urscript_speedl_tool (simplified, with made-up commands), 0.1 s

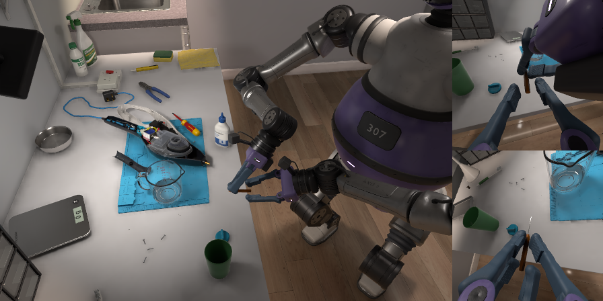R 14 701 593, -57 72 -40, 3 50 87, 8. L 61 709 586, -93 36 11, 1 -26 97, 28. Camera 800, -1 69 72, 100 1 0

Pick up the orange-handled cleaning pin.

right: speedl(in_tool([0.000, 0.000, 0.000, 0.00, 0.00, 0.00]), a=5)
right: rq_move(233)
left: speedl(in_tool([0.003, -0.004, 0.000, 0.00, 0.00, 0.00]), a=5)
left: rq_move(254)
